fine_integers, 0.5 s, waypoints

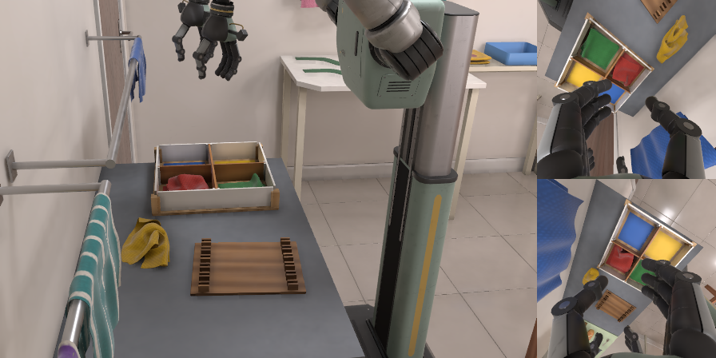R 531 -216 395, 15 3 -99, -83 -54 -14, 48, tips 0 -36 145, 23 30 146, 0 29 146, -23 30 146. L 480 -64 388, 14 3 -99, 84 53 13, 50, tips 0 37 145, 23 -29 146, 0 -30 146, -23 -30 146. Base. Camera 578 1407 800, -15 -88 -44, -99 15 3
53114,-21621,39473,-26713,14570,-1786,4803,0,-3649,14475,2303,2968,14638,0,2924,14642,-2303,2951,14641,47992,-6362,38780,14613,26555,1370,4981,0,3724,14499,2303,-2915,14643,0,-3027,14625,-2303,-2981,14645,0,0,0

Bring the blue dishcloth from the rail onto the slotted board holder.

58575,-25292,49018,-21759,19302,-3319,4360,0,-3156,14478,2303,2974,14637,0,2990,14641,-2303,2903,14640,57878,-6650,48688,19401,21606,3114,4420,0,3122,14507,2303,-3036,14670,0,-2984,14659,-2303,-3033,14629,0,-15,-4
